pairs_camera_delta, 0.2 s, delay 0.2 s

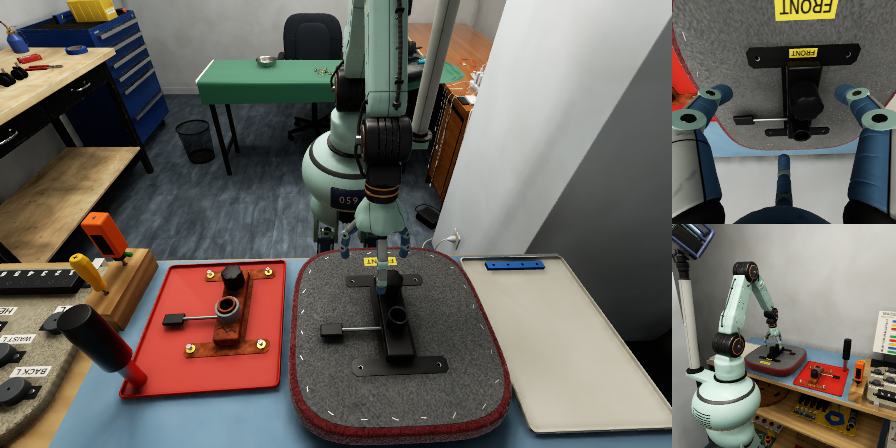R 82 79 646, 1 85 52, 87 25 -42, 124, tips 0 -70 147, 61 35 147, -61 35 147. Base. Camera 679, 1 -73 -68

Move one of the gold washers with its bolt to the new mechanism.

position x=-90 y=-2 z=+27 rotation rx=+2.4 ry=-1.1 rz=-0.3 grip=-28 thumb thumb_x=+0 thumb_y=+10 thumb_z=+0 index index_x=-17 index_y=-9 index_z=+0 middle middle_x=+15 middle_y=-9 middle_z=+0 | base forward=+0 left=+0 turn_left=+0.0
